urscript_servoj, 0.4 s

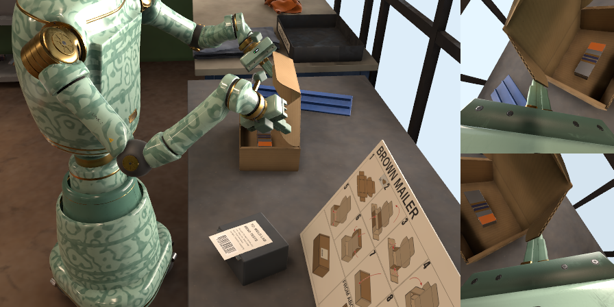R joints 47 11 -16 97 70 -100 -34, 632 -107 156, 55 50 -66, 81 -14 57, 0. L joints 44 42 -34 122 62 -89 9, 566 195 154, 71 -25 -66, -68 -48 -55, 0. Torso joints 281. Base. Camera 736 -1193 794, -19 81 -55, 97 23 0
servoj([0.8277, 0.1898, -0.2838, 1.6927, 1.2136, -1.7431, -0.5904]) # right
rq_move(255) # right
servoj([0.7678, 0.7360, -0.5885, 2.1248, 1.0789, -1.5578, 0.1572]) # left
rq_move(255) # left
set_torso([0.281])
set_base([0.000, 0.000, 0.0000])

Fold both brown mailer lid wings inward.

servoj([0.8081, 0.1729, -0.3134, 1.7417, 1.1943, -1.7594, -0.5384]) # right
servoj([1.0880, 0.6340, -0.6804, 1.8663, 1.5275, -1.8622, 0.1619]) # left
rq_move(125) # left
set_base([0.000, 0.000, -0.0001])
